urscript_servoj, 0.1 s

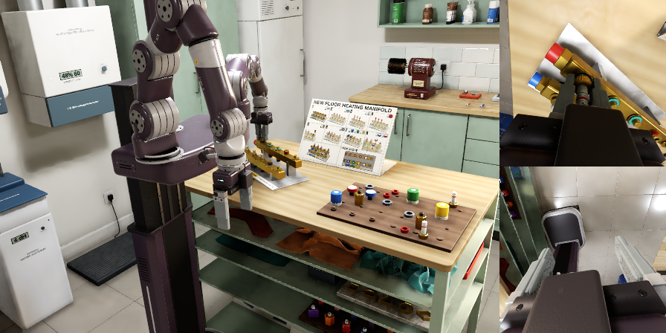R joints 13 15 18 128 0 18 -13, 328 -248 269, 0 0 -100, 0 -100 0, 94. L joints 109 75 12 43 0 50 -21, -114 709 116, 0 1 -100, 100 -3 0, 26. Torso joints 908. Base. Camera 842 -1028 759, -48 80 -37, 87 49 -6
servoj([0.2219, 0.2673, 0.3160, 2.2393, 0.0017, 0.3204, -0.2236]) # right
rq_move(0) # right
servoj([1.8946, 1.3119, 0.2014, 0.7486, 0.0059, 0.8697, -0.3601]) # left
rq_move(186) # left
set_torso([0.908])
set_base([0.000, 0.000, 0.0000])

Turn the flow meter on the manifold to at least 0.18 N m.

servoj([0.2222, 0.2685, 0.3158, 2.2380, 0.0020, 0.3209, -0.2242]) # right
servoj([1.8925, 1.3113, 0.2023, 0.7493, 0.0011, 0.8683, -0.8354]) # left
rq_move(255) # left
set_base([0.000, 0.000, -0.0004])
